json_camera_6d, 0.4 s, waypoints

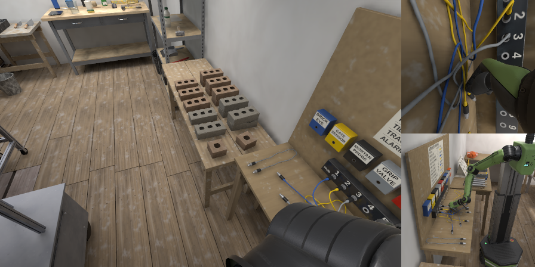R 568 423 691, 51 84 18, 69 -52 50, 0, tips 15 47 124, 16 56 126, 6 45 63, -10 43 56. Base. Head -34 46. Camera 1624, 0 -70 -72
{"arm": {"position": [0.568, 0.423, 0.691], "rotation": [-0.509, 0.130, 0.851, 0.694, -0.522, 0.495], "gripper": 0.000, "thumb": [0.015, 0.047, 0.124], "index": [0.016, 0.056, 0.126], "middle": [0.006, 0.045, 0.063], "ring": [-0.010, 0.043, 0.056]}, "base": [0.000, 0.000, 0.000], "head": [-0.599, 0.800]}

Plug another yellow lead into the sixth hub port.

{"arm": {"position": [0.567, 0.425, 0.692], "rotation": [-0.512, 0.121, 0.850, 0.693, -0.526, 0.493], "gripper": 0.000, "thumb": [0.015, 0.038, 0.124], "index": [0.016, 0.057, 0.125], "middle": [0.006, 0.044, 0.067], "ring": [-0.010, 0.042, 0.061]}, "base": [0.000, 0.000, 0.000], "head": [-0.595, 0.798]}
